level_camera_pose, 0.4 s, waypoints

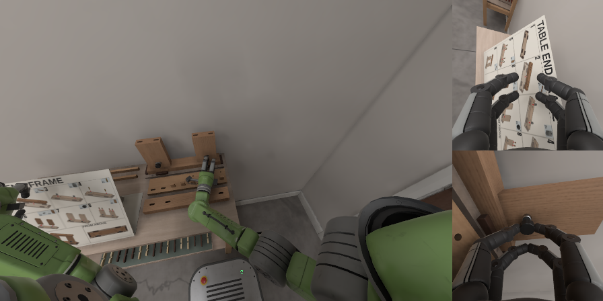R -79 611 466, 10 2 99, 9 -100 1, 18, tips 19 -17 145, 18 17 146, -18 5 141, -18 -5 141. L -601 419 165, -61 71 35, -2 -46 89, 29, tips 18 23 147, 18 -23 147, -18 -23 147, -18 22 146. Base. Camera 1550, 0 75 66, 100 0 0
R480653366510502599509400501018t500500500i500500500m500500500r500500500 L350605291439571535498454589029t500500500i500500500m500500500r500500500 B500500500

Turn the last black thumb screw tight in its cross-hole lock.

R478656366498521598582445514003t500529485i500460476m500474483r500526483 L350605291439571535498454589030i500500501m500501500
